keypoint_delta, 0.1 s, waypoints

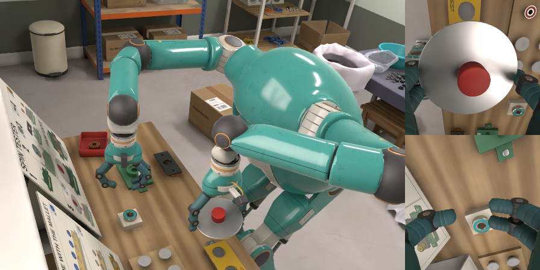R -131 726 792, 0 100 0, 98 0 18, 36, tips 0 -27 129, 12 26 131, -12 26 131. L 100 670 650, 0 100 -1, -89 0 -46, 93, tips 0 58 146, 12 -54 147, -12 -50 147. Base. Camera 797, 6 56 82, 99 -10 0

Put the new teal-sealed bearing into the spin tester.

R525509455500501482498501516t500500500i500500500m500500500 L500499501512499507487500492t500484501i500514501m500506501 B500500500
